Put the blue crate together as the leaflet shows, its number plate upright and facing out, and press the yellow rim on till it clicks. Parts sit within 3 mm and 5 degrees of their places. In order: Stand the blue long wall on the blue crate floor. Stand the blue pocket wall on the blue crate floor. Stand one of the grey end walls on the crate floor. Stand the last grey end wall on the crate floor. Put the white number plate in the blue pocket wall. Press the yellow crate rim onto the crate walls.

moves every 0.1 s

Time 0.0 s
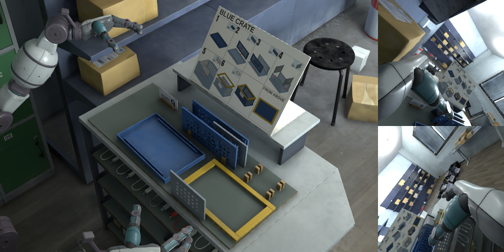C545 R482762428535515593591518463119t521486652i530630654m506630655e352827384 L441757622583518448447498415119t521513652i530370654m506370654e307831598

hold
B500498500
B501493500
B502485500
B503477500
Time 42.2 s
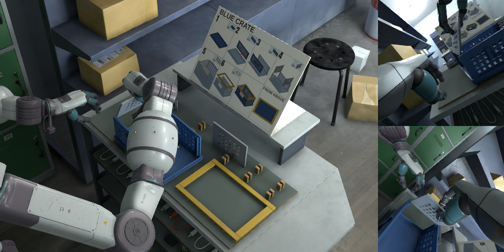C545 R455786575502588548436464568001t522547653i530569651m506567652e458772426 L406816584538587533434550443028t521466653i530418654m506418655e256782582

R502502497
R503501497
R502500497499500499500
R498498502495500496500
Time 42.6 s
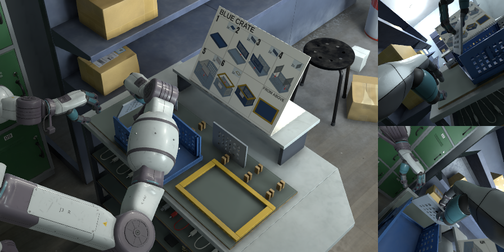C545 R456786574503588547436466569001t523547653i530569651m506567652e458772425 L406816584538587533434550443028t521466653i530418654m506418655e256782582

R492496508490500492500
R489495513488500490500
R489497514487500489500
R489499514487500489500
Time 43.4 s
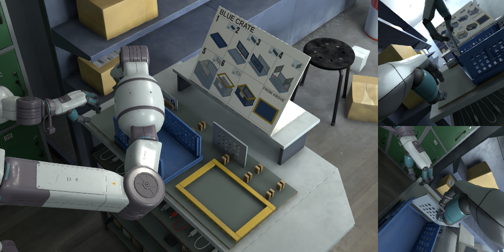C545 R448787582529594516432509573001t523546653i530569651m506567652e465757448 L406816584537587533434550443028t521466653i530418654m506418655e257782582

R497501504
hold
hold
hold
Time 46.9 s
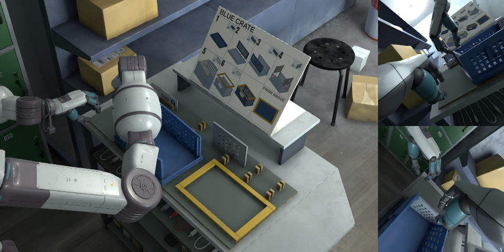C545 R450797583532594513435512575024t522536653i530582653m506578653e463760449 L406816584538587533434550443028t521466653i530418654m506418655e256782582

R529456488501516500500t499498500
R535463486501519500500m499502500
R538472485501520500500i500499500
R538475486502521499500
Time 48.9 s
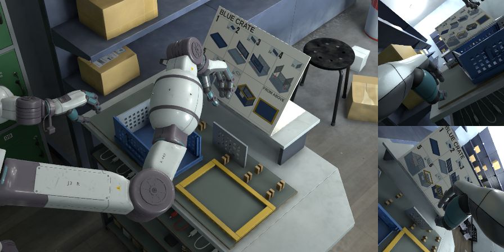C545 R525771554525594478562502578029t521534653i530582654m505582654e472746438 L406816584537587533434550443028t521466653i530418654m506418655e256782582

R523543492501512499500e494514501
R517543494500509498500e495513500
R511541496500505498500
R506539498500503499500
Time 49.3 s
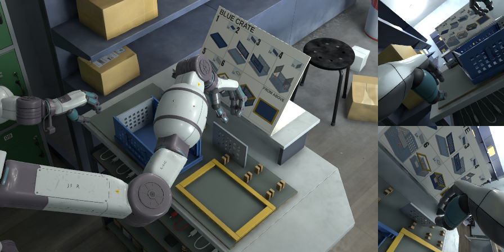C545 R532786552523594475572501569028t521534653i530582654m505582654e469752438 L406816584537587533434550443028t521466653i530418654m506418655e257782582

R503530500
R500521500
R499511500
hold
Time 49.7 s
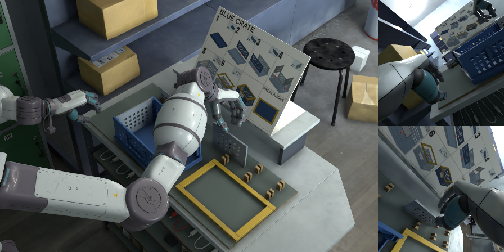C545 R533797551523594475573501568028t521534653i530582654m505582654e467756438 L407816584538587533434550443028t521466653i530418654m506418655e257782583

hold
hold
hold
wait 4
R501507500
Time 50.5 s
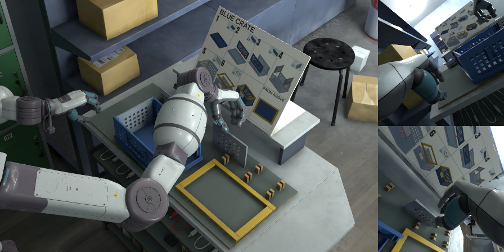C545 R533797551523594475573500568028t521534653i530582654m505582654e467756438 L406816584538587533434550443028t521466653i530418654m506418655e257782582

R501514499
R500521499500501500500
R500523500
R500525500
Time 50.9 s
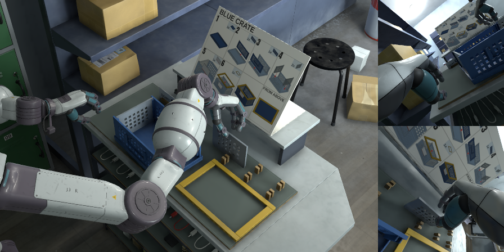C545 R533804551523594475574501567028t521534653i530582654m505582654e466759438 L406816584538587533434550443028t521466653i530418654m506418655e257782582

R500524500e496506499
R500518500
R500513499
R500508499
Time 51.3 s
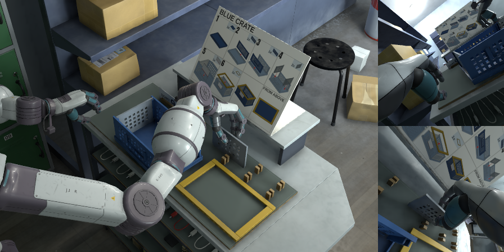C545 R533812551523594475574500567028t521534653i530582654m505582654e464761438 L406816584538587533434550443028t521466653i530418654m506418655e257782582

hold
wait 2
R500500500
Rt500505500i501497500m500497500
Rt500506500i501494499
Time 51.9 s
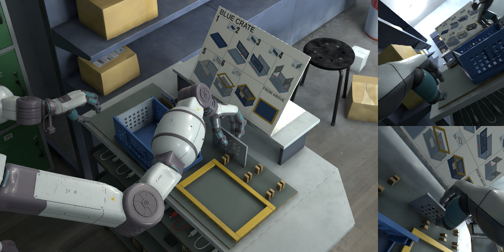C545 R533813551523594475574500567027t521534653i530582654m505582654e464761438 L406816584538587533434550443028t521466653i530418654m506418655e257782582

Rt500506500
Rt501506499i500494498m500496500
Rt501507499i500495498
Rt501507499i499495499m500496500
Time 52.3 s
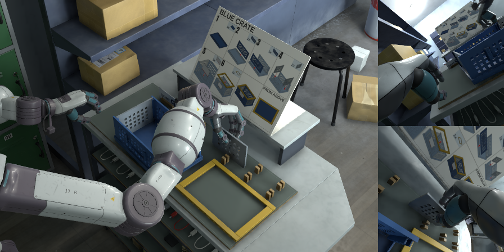C545 R533813551523594475574500567015t522541653i531575653m505578654e464761438 L406816584538587533434550443028t521466653i530418654m506418655e257782582

Rt501506499i500496499m500496499
Rt501506500i500496500m500495499
Rt501506499i500496499m500495499
Ri499496499m501495499
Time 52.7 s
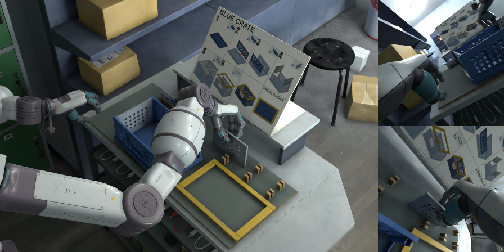C545 R533813551523594475574500567004t523548652i531571652m505572653e464761438 L406816584538587533434550443028t521466653i530418654m506418655e257782582

Rt500508498i499494498m501495498
Rt500509498m501494498
Rm500494497
R500499500
R500492500i500494498
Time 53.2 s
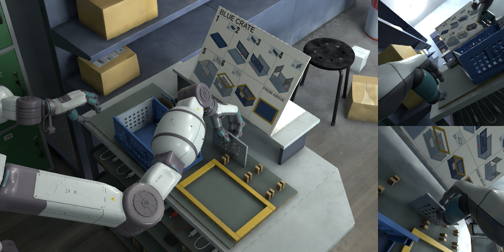C545 R533813551523594475574500567002t523548653i530570652m506570653e464761438 L406816584538587533434550443028t521466653i530418654m506418655e256782582

R500482500
R500469500
R500461500
R500456500
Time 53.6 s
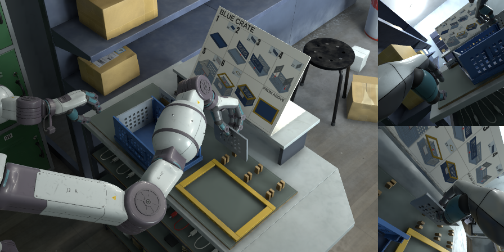C545 R533802551523594475574500567002t523548653i530570652m506569653e466758438 L406816584538587533434550443028t521466653i530418654m506418655e257782582

R500454500e510481500
R499455500e510480501
R499455499500499500500e510480500
R494462496502495500500
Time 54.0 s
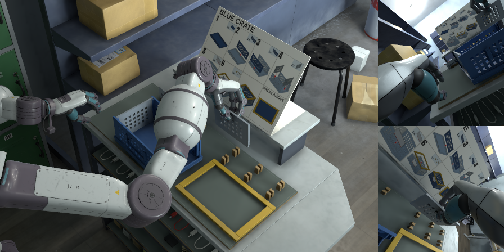C545 R533784551523594475573500568002t523548653i530570652m506569653e470751438 L406816584538587533434550443028t521466653i530418654m506418655e256782582

R490471493504490500500
R486486489505485500500
R484496488505483500500
R483502487506481500500
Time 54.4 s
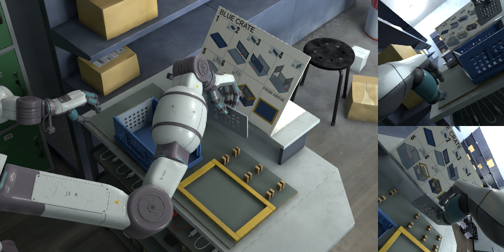C545 R529777547527595485560495580002t523548653i530570652m506569653e471751426 L406816584538587533434550443028t521466653i530418654m506418655e256782583

R483501489507481500500
R483502488507481500500
R483502488506481500500
R484502488506481501500e496500464
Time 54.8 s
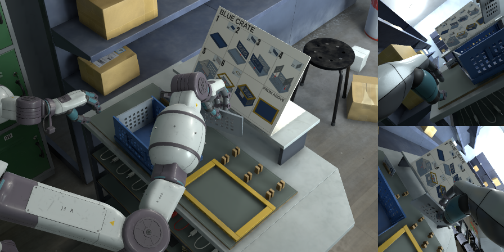C545 R522777544530595501537487592002t523548653i530570652m506569653e470753411 L406816584538587533434550443028t521466653i530418654m506418655e256782583

R484502488507481501500e495498465
R484502488507481501500
R484502488507481500500
R483503488507481500500
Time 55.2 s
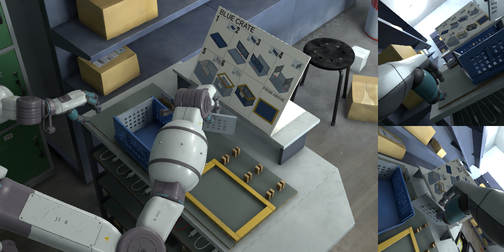C545 R515777539528595517513479597002t523548653i530570652m506569653e468752398 L406816584538587533434550443028t521466653i530418654m506418655e256782582

R484502489507481501500
R485502488506481501500
R485503488506481501500
R485503489507481500500
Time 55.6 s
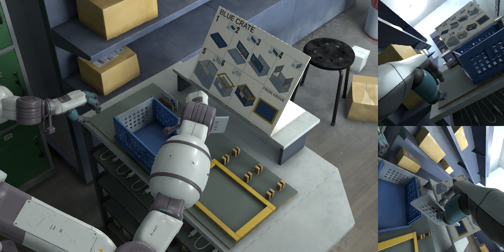C545 R509777535522592532488470595002t523548653i530570652m506569653e466752389 L406816584538587533434550443028t521466653i530418654m506418655e256782582

R485503489507481500500
R485502489507481500500
R485502489506481501500
R486502489506481501500
